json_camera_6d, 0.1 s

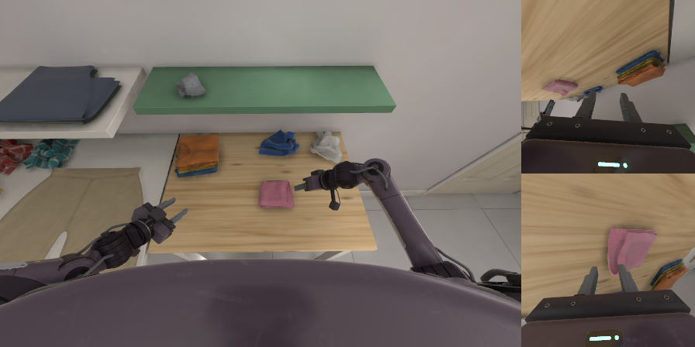R 164 57 760, -48 24 84, -87 3 -50, 38. L -273 110 631, 35 -33 88, -77 -63 7, 44. Base. Head 0 58. Camera 747, 0 -53 -85
{"right": {"position": [0.164, 0.057, 0.760], "rotation": [0.147, 0.969, -0.198, -0.866, 0.030, -0.500], "gripper": 0.038}, "left": {"position": [-0.273, 0.110, 0.631], "rotation": [-0.535, 0.702, 0.470, -0.771, -0.633, 0.068], "gripper": 0.044}, "base": [0.000, 0.000, 0.000], "head": [-0.001, 1.013]}

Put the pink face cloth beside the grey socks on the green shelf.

{"right": {"position": [0.162, 0.060, 0.758], "rotation": [0.272, 0.945, -0.180, -0.849, 0.147, -0.508], "gripper": 0.038}, "left": {"position": [-0.273, 0.110, 0.631], "rotation": [-0.535, 0.702, 0.470, -0.771, -0.633, 0.069], "gripper": 0.044}, "base": [0.000, 0.000, 0.000], "head": [-0.002, 1.013]}
